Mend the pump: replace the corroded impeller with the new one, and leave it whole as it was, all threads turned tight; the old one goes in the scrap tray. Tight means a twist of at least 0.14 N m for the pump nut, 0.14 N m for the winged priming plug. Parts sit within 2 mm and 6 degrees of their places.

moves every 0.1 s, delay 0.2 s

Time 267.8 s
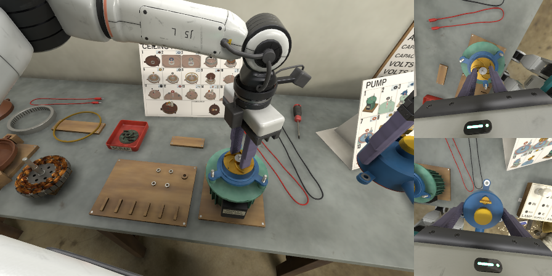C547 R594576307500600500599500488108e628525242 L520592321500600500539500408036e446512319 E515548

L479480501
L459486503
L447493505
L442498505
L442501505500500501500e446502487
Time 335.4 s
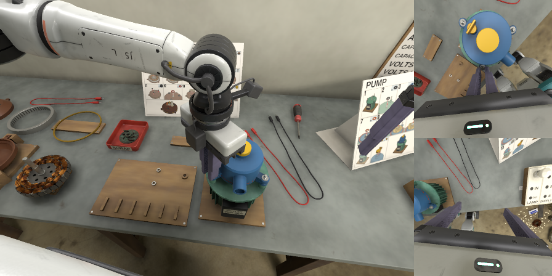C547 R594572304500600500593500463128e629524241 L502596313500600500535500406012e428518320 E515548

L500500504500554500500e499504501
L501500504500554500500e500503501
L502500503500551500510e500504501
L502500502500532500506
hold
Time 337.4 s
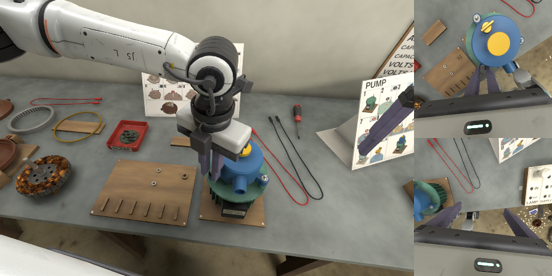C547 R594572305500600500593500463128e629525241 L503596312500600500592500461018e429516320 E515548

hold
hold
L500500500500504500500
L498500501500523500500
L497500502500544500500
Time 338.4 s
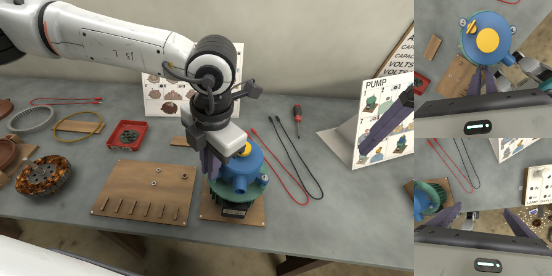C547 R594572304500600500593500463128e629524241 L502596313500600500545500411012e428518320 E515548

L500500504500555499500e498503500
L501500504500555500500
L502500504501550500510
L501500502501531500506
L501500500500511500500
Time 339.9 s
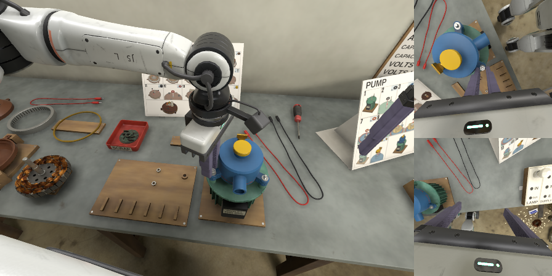C547 R594572305500600500593500463128e629524241 L502596315500600500471500404018e427521321 E515548

L501500496500446500500e502492499
L501500496500445500500e502493499
L502500497500445500500e503494499
L503500497500446500500
L504499498500446500500
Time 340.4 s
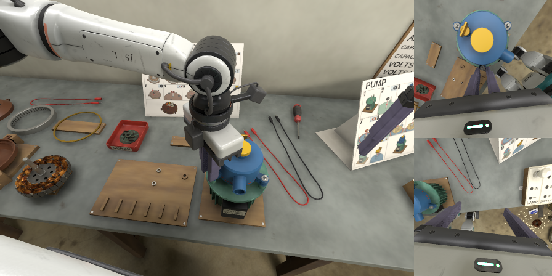C547 R594572304500600500593500463128e629525241 L502596313500600500568500427018e428517320 E515548

L504499498500450500482
L502500499500469500500
L500501500500489500500
hold
hold
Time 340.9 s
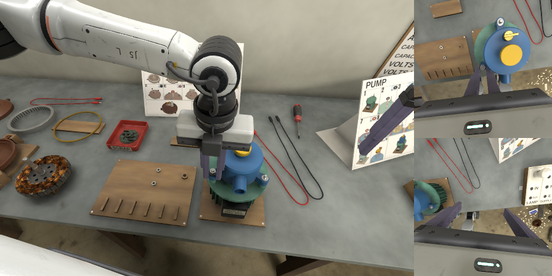C547 R594572305500600500593500463128e629524241 L504596312500600500599500488012e430515320 E515548

hold
L500500500500504500500
L498500501500523500500e498500500
L497500502500544500500
L497500502500553500500
L497500503500554500500
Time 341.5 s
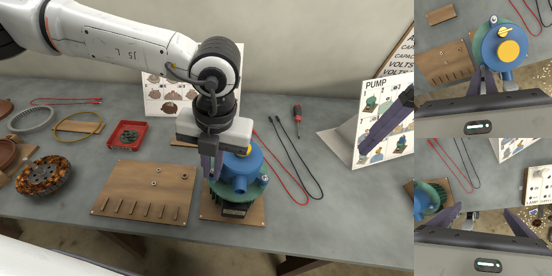C547 R594572305500600500593500463128e629525241 L503596312500600500589500454012e429516320 E515548

L498500504500554500500
L499500504500554500500e497503500
L499500504500554500500
L500500504500555500500
L501500504500555500500
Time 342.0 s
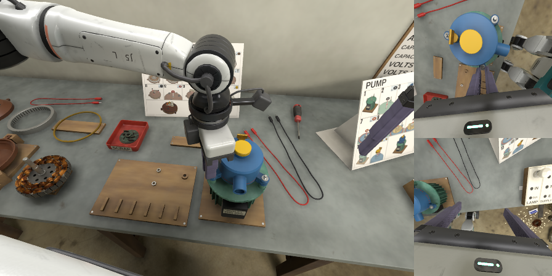C547 R594572304500600500593500463128e629524241 L502596314500600500495500400012e427519320 E515548

L502500503500550500500
L502500502500531500500
L501500500500511500500
hold
hold
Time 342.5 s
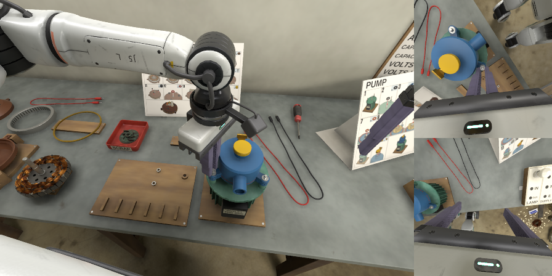C547 R594572305500600500593500463128e629524241 L502596316500600500439500420012e428522321 E515548

L500500500500500500510
L500500500500500500506
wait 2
L500500499500487499500
L500500498500465500500e499494499
L499500496500451500500
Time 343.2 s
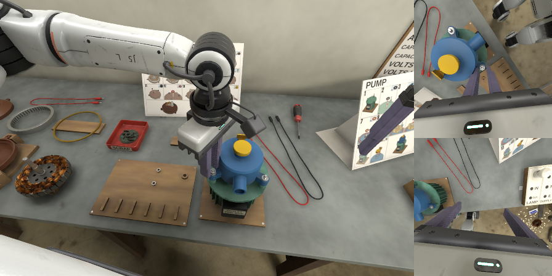C547 R594572305500600500593500463128e629524241 L502596315500600500446500416018e427522321 E515548

L499500496500446500500
L500500496500445500500
L501500496500446500500e502492499
L502500496500446500500e503491499
L503500497500445500500e503492499
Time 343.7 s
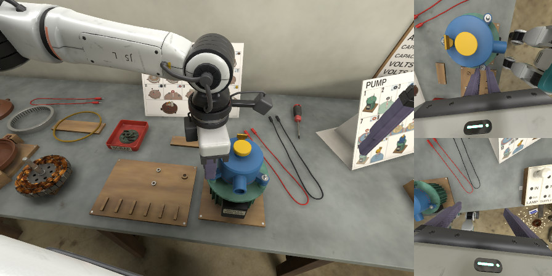C547 R594572305500600500593500463128e629524241 L502596313500600500542500409018e428518320 E515548

L503500498500446500500
L504500498500446500500
L503500498500458500482
L501500499500480500500
hold
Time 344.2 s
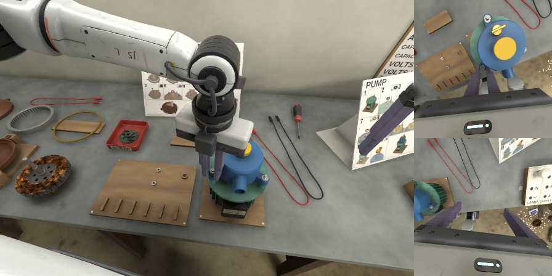C547 R594572304500600500593500463128e629524241 L504596312500600500598500478018e430515320 E515548

hold
hold
hold
L499500501500513500500
L497500501500535500500
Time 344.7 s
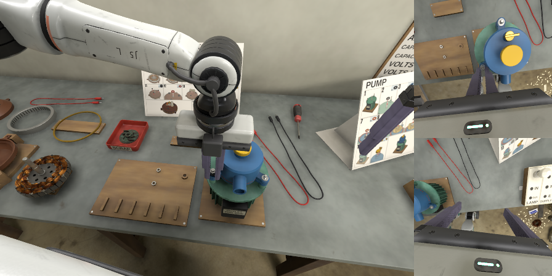C547 R594572305500600500593500463128e629524241 L504596312500600500599500487012e430515320 E515548

L497500502500549500500e495505501
L497500503500553500500
L497500503500554500500
L498500504500555500500
L499500504500555500500e498504500
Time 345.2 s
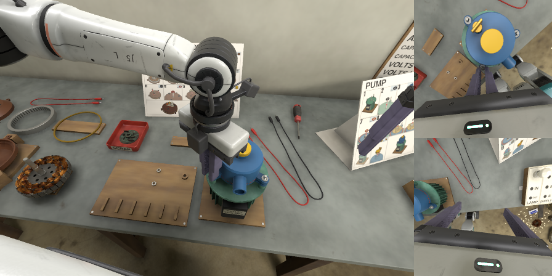C547 R594572305500600500593500463128e629525241 L502596313500600500554500416012e428519320 E515548

L500500504500554500500e499503500
L501500504500554500500e500505501
L502500504500554500500e501504501
L502500503500542500510
L501500501500520500506
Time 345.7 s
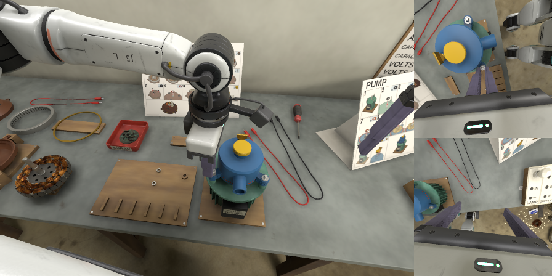C547 R594572305500600500593500463128e629524241 L502596316500600500448500415012e427521321 E515548

hold
hold
hold
hold
L500500499500488500500
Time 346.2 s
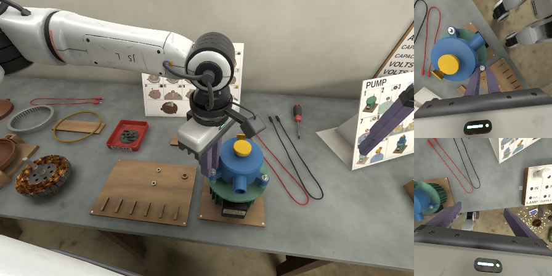C547 R594572305500600500593500463128e629524241 L502596316500600500440500420018e427521321 E515548

L499500498500465500500
L499500496500450500500
L499500496500446500500
L500500496500446500500e500493499
L501500496500446500500e502492499
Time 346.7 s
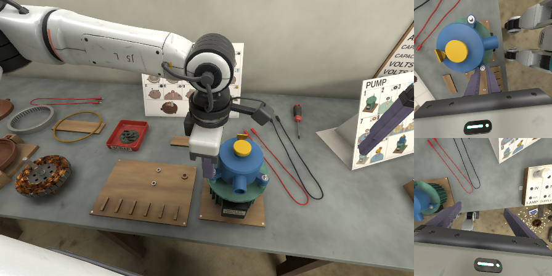C547 R594572305500600500593500463128e629524241 L502596314500600500502500400018e427520321 E515548

L502500496500446500500e502493499
L502500497500445500500e503493499
L503500498500445500500
L504500498500446500500
L503500498500459500482
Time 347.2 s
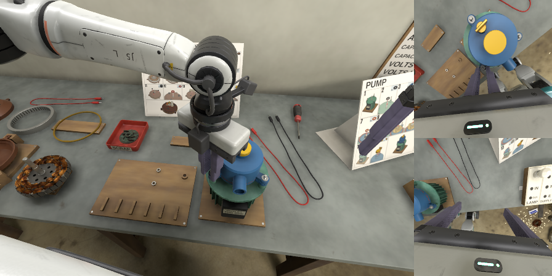C547 R594572305500600500593500463128e629524241 L503596312500600500592500461018e429516320 E515548

L501500499500480500500
L500500500
hold
L499500501500513500500
L497500501500535500500
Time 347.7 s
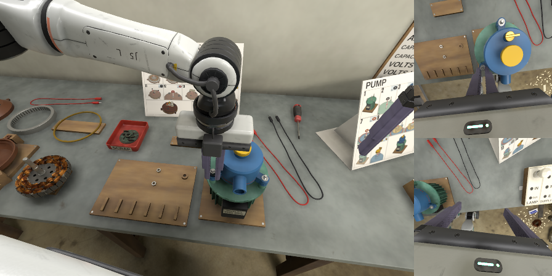C547 R594572305500600500593500463128e629525241 L504596312500600500599500488012e430516320 E515548

L496500502500550500500e495504500
L497500503500554500500e496503500
L497500503500554500500
L498500504500554500500
L499500504500554500500
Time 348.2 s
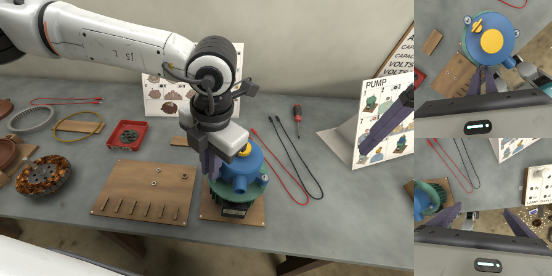C547 R594572304500600500593500463128e629524241 L502596313500600500545500411012e428518320 E515548

L500500504500554500500
L501500504500555500500e499504501
L502500504500555500500e500503501
L502500503500542500510e500503501
L501500501500519500506
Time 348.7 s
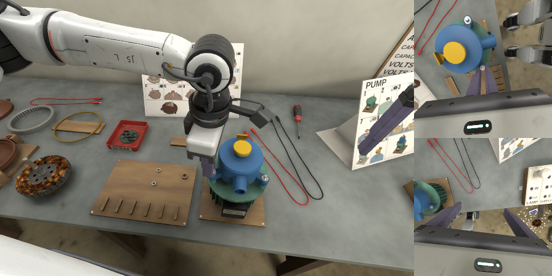C547 R594572305500600500593500463128e629525241 L502596315500600500454500411012e428522321 E515548

L500500500500505500500
hold
hold
L500500500500499500500
L500500499500487500500
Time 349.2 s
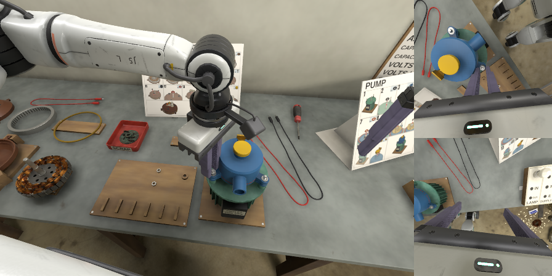C547 R594572305500600500593500463128e629525241 L502597316500600500439500421018e428522321 E515548

L499500497500465500500
L499500496500450500500
L499500496500446500500e500492498
L500500496500446500500
L501500496500446500500
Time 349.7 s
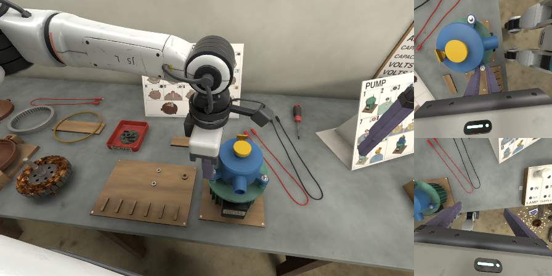C547 R594572304500600500593500462128e629524241 L502596314500600500512500401018e428520321 E515548

L502500496500446500500
L502500497500445500500
L503500498500445500500e503492499
L504500498500446500500
L504500499500458500482
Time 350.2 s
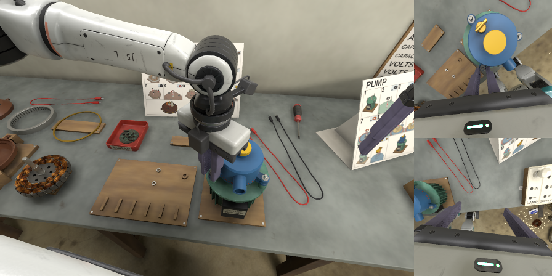C547 R594572305500600500593500463128e629524241 L503596312500600500587500452018e429516320 E515548

L501500500500480500500
hold
hold
L500500500
hold
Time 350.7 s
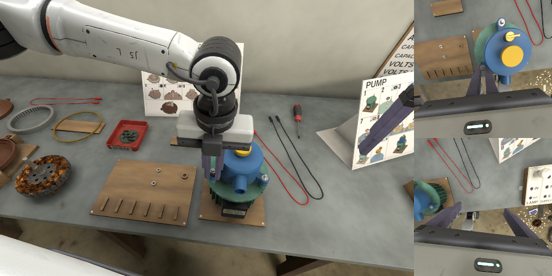C547 R594572305500600500593500463128e629524241 L504596312500600500599500488012e430515320 E515548

L499500500500513500500
L497500501500535500500
L496500501500549500500
L496500502500554500500e495503500
L497500503500555500500
L498500503500554500500
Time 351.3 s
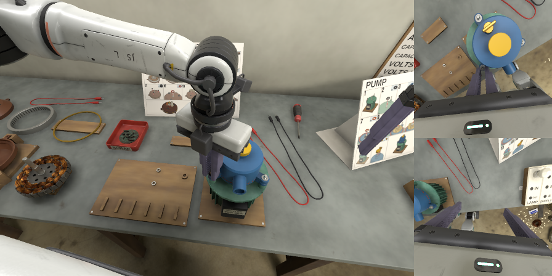C547 R594572304500600500593500463128e629524241 L502596313500600500570500429012e428517320 E515548

L499500504500554500500
L499500504500554500500
L500500504500554500500e499504501
L501500504500555500500e501503501
L501500503500542500500e501501500
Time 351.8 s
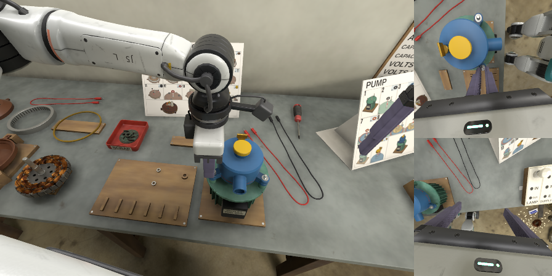C547 R594572305500600500593500463128e629524241 L502596315500600500474500403012e427521321 E515548

L501500501500519500500
L500500500500505500500
hold
hold
L500500500500500500510
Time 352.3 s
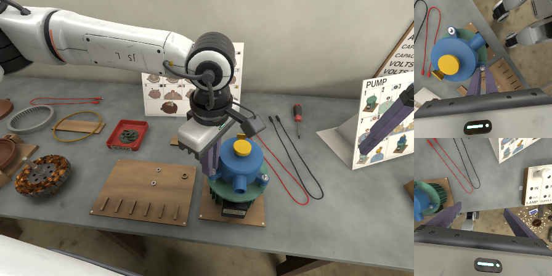C547 R594572305500600500593500463128e629524241 L502596316500600500439500420012e428521321 E515548

L500500500500500500506
hold
hold
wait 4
L499500499500487500500
L499500497500465500500
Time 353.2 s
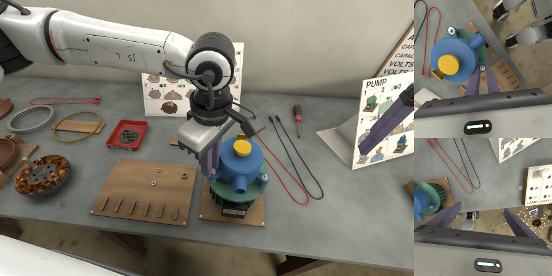C547 R594572305500600500593500463128e629524241 L502596316500600500439500420018e428521321 E515548

L499500496500451500500
L499500496500446500500
L500500496500445500500
L501500496500446500500
L502500496500446500500e503491499
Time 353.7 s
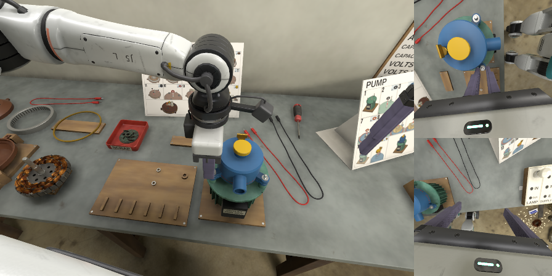C547 R594572305500600500593500463128e629524241 L502596314500600500523500403018e427520321 E515548

L502500497500446500500e504490499
L503500498500446500500
L504500498500445500500
L503500499500458500482
L501500500500480500500
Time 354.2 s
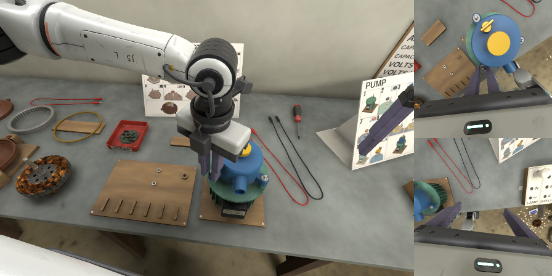C547 R594572305500600500593500463128e629525241 L503597312500600500596500471018e430516320 E515548

L500500500
hold
L499500500500512500500
L497500501500533500500
L497500502500547500500e496503500
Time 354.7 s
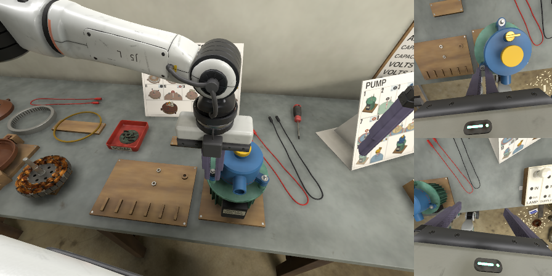C547 R594572305500600500593500463128e629525241 L504597312500600500599500485012e430516320 E515548

L497500502500551500500
L497500503500551500500
L498500503500551500500
L499500504500551500500
L499499504500551500500
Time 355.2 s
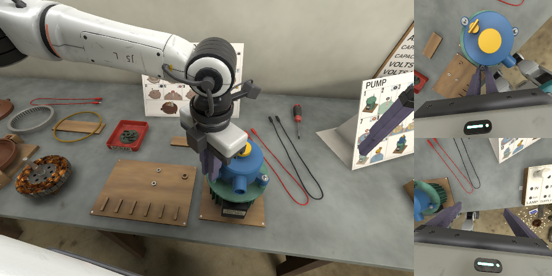C547 R594572304500600500593500463128e629524241 L502596313500600500550500414012e428519320 E515548

L500499503500539500500e499501500
L500499501500518500500
hold
L500499500500501500500
hold
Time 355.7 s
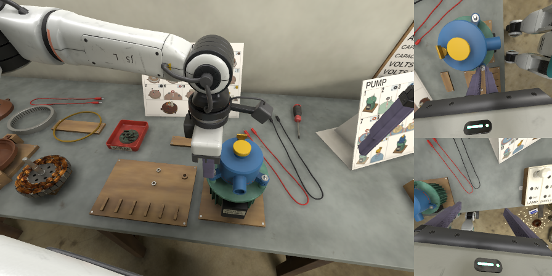C547 R594572304500600500593500463128e629524241 L502596314500600500488500401012e427520321 E515548

hold
L500499500500500500510
L500499500500500500508
hold
hold
L500494500
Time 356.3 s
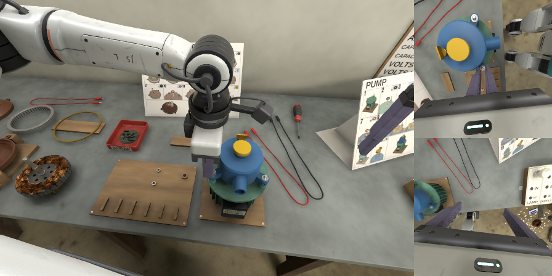C547 R594572305500600500593500463128e629524241 L502596315500600500487500401022e427520321 E515548

L500482500500500500503
L489477503500496500500
L469481510500489500500
L453489515500484500500
L446496517500481500500
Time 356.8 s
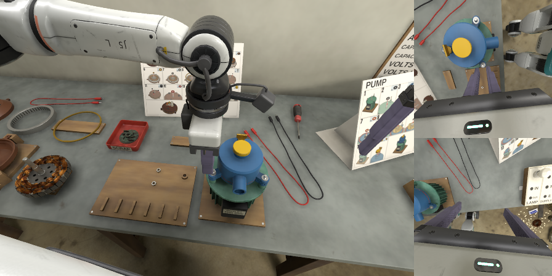C547 R594572305500600500593500463128e628524241 L495588317500600500495500400020e420517318 E515548

L445503518500479500500e450505477
L445509518499479501500
L451521516499481501500
L461537513500487501500
L475548509501493501500
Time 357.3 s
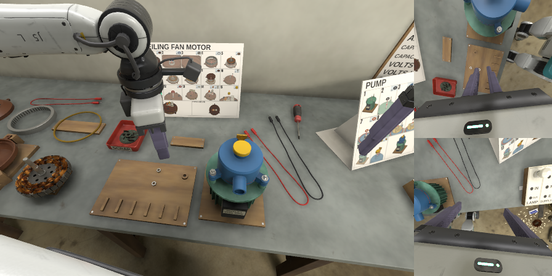C547 R594572305500600500593500463128e629525241 L469590326501600500530500404023e394522306 E515548

L488555504
L497555501e503517504
L500550500500500500500e506514506
L501540500
L500529500
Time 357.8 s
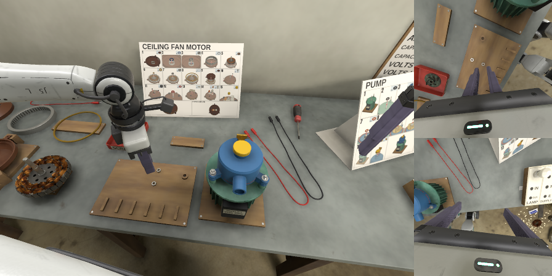C547 R594572304500600500593500463128e629524241 L459620329500600500539500408023e391533305 E515548

L500517500
L500507500
hold
hold
L501508501
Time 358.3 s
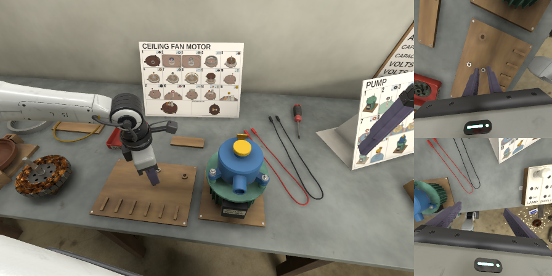C547 R594572305500600500593500463128e629524241 L459629329500600500539500408023e392536306 E515548

L501516501
L501517500
L500513500
L500507500
hold
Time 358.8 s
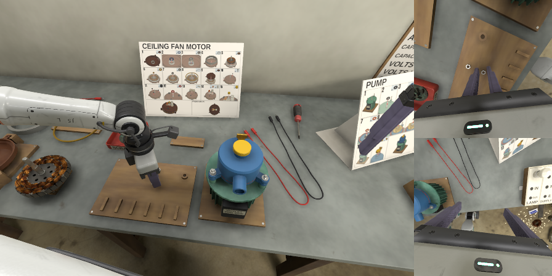C547 R594572305500600500593500463128e629524241 L460635329500600500539500408023e394539307 E515548

hold
L500500500500500500477
hold
hold
hold
hold
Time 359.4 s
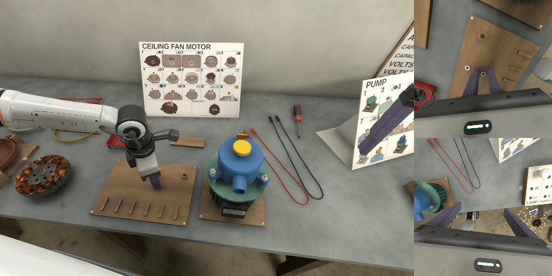C547 R594572305500600500593500463128e629524241 L460636329500600500539500408012e394539307 E515548

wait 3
L500488500500502500500
L500474500500503500500
L500460500500507500500
L500450500500510500500e494479494
L500445500500512500500e494476494
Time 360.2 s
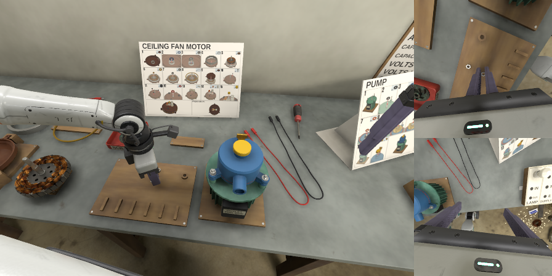C547 R594572305500600500593500463128e629524241 L460628329500600500535500406012e391535306 E515548

L500443500499513501500
L503442499499513501500
L507443498499514501500
L516446496500516500500
L527451493500517500500e522476512
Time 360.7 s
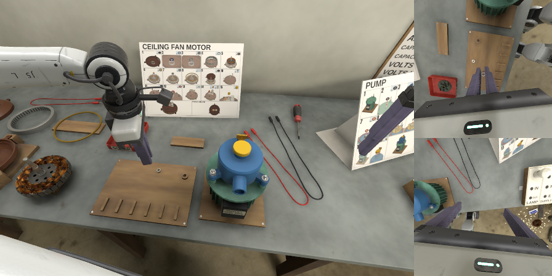C547 R594572305500600500593500463128e629525241 L461597329500600501512501401012e390524303 E515548

L539461490499517501500e532475518
L548472488499516501500e543479522
L553484487500515500500e546484521
L556492486500514499500e549488519
L557497486500513499500e551492516
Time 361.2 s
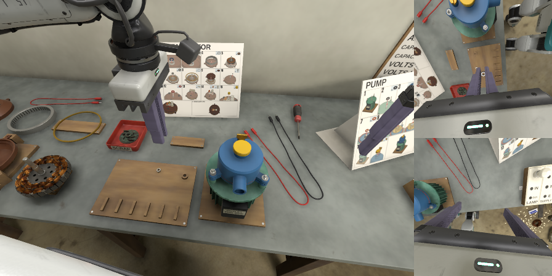C547 R594572304500600500593500463128e629524241 L480575324499600500480500402012e409512313 E515548

L557500486500513499500e553496513
L557501486500513499500e554496508
L557500486500512499500
L557500486501512499500
L555502487501512499500
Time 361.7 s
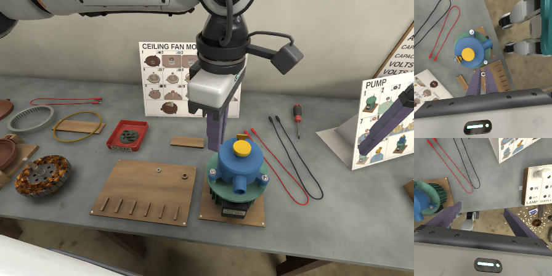C547 R594572304500600500593500463128e629524241 L512574315499600500456499410012e440508319 E515548

L546511489500510499500
L535522492500508498500
L519531497
L505535500
L500529501
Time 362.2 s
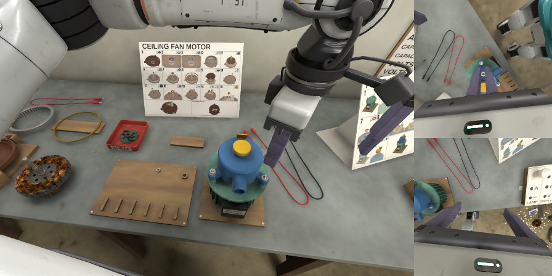C547 R594572305500600500593500463128e629524241 L537582309500600500440500420012e462513317 E515548

L499520501500500500500
L500510501
L500503500
hold
hold
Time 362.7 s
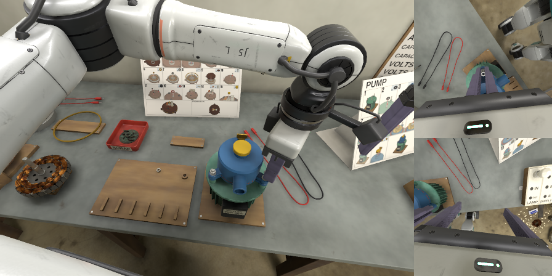C547 R594572305500600500593500463128e629524241 L537592309500600500440500420012e463518318 E515548

L500504500
L499507500
L499508500
L500507501
hold
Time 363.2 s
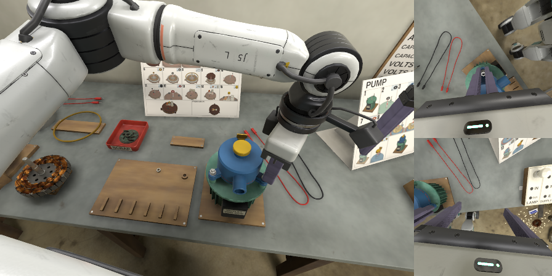C547 R594572305500600500593500463128e629524241 L537594309500600500440500420012e462519318 E515548

hold
hold
hold
L499501499500520500500
L498501498500539500500
L497501498500545500500e497501501
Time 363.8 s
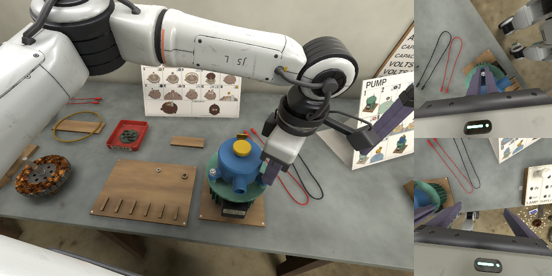C547 R594572305500600500593500463128e629524241 L536595309500600500424500434012e462520319 E515548

L496501499500545500500
L496501499500545500500
L496501500500543500510
L498501500500527500506
hold
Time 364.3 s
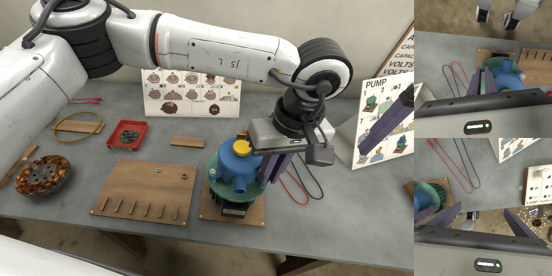C547 R594572305500600500593500463128e629524241 L535595308500600500400500505012e460522320 E515548

hold
L500500500500496500500
L502499500500477500500
L503499500500456500500
L504500501500447500500
